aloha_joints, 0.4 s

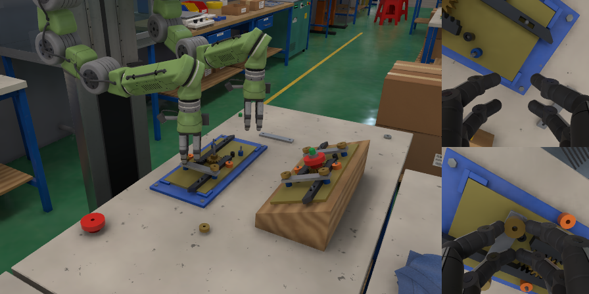R joints -23 -11 65 52 130 134 13, 478 -32 59, 0 0 -100, -76 65 0, 20, tips 18 -18 146, 18 18 146, -18 7 142, -18 -7 143. L joints 2 -21 78 53 56 -143 13, 482 211 99, 0 0 -100, -75 67 0, 34, tips 19 25 147, 18 -25 146, -18 -25 146, -18 25 147. Torso joints 711. Base. Camera 1292 -614 598, -68 58 -45, 65 76 0
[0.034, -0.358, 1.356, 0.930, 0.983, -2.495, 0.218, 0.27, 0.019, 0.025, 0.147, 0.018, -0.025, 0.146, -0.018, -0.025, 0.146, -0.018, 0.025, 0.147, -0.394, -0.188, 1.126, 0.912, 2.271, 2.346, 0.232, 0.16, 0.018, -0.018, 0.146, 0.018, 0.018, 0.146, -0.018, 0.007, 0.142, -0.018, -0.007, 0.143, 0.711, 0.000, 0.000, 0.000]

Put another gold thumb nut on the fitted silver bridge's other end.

[0.034, -0.358, 1.356, 0.930, 0.983, -2.495, 0.218, 0.27, 0.019, 0.025, 0.147, 0.018, -0.025, 0.146, -0.018, -0.025, 0.146, -0.018, 0.025, 0.146, -0.395, -0.188, 1.122, 0.914, 2.274, 2.343, 0.235, 0.24, 0.018, -0.025, 0.146, 0.018, 0.024, 0.146, -0.018, 0.018, 0.144, -0.018, -0.018, 0.145, 0.711, 0.000, 0.000, 0.000]
